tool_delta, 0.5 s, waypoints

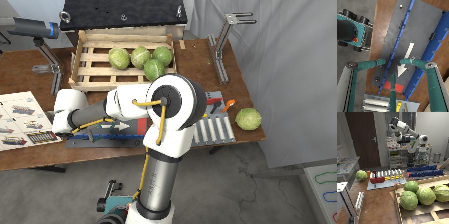R -283 743 235, 2 100 2, 17 -2 98, 45, tips 0 -29 199, 25 15 199, -25 15 199. Base. Camera 868, 3 91 41, 100 -3 0

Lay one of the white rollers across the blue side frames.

R352532488502499571501t500500500i500500500m499500500 B500500500
